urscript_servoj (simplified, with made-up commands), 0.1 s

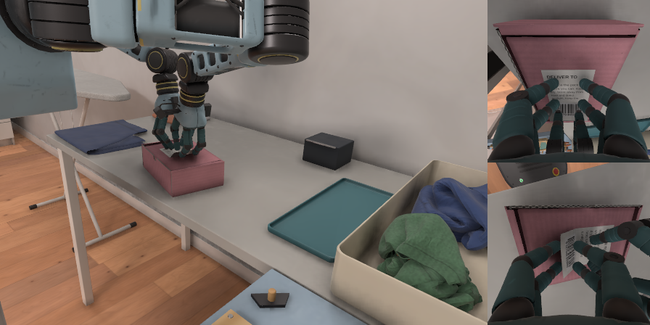R joints 88 36 -107 114 80 -58 5, 406 -37 96, 7 26 -96, 25 93 27, 16, tips 19 -18 131, 19 14 131, -19 14 131, -19 -17 131. L joints 91 30 -111 102 95 -55 -127, 423 25 90, -5 -28 -96, 96 -26 3, 28, tips 18 23 131, 19 -22 131, -19 -22 131, -19 23 131. Torso joints 705. Base. Camera -135 -698 404, 71 60 -38, 66 -75 5
right: servoj([1.5397, 0.6267, -1.8729, 1.9836, 1.3893, -1.0191, 0.0870])
right: rq_move(219)
right: set_thumb([0.019, -0.018, 0.131])
right: set_index([0.019, 0.014, 0.131])
right: set_middle([-0.019, 0.014, 0.131])
right: set_ring([-0.019, -0.017, 0.131])
left: servoj([1.5856, 0.5241, -1.9328, 1.7865, 1.6599, -0.9660, -2.2121])
left: rq_move(190)
left: set_thumb([0.018, 0.023, 0.131])
left: set_index([0.019, -0.022, 0.131])
left: set_middle([-0.019, -0.022, 0.131])
left: set_ring([-0.019, 0.023, 0.131])
set_torso([0.705])
set_base([0.000, 0.000, 0.0000])

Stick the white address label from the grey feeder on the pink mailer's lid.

right: servoj([1.5476, 0.6483, -1.8785, 1.9975, 1.3965, -1.0394, 0.0787])
right: rq_move(208)
right: set_thumb([0.019, -0.019, 0.131])
right: set_index([0.019, 0.018, 0.131])
right: set_middle([-0.019, 0.019, 0.131])
right: set_ring([-0.019, -0.018, 0.131])
left: servoj([1.5705, 0.5242, -1.9355, 1.7728, 1.6640, -0.9564, -2.2306])
left: rq_move(170)
left: set_thumb([0.018, 0.027, 0.132])
left: set_index([0.019, -0.026, 0.132])
set_base([0.000, 0.000, 0.0002])
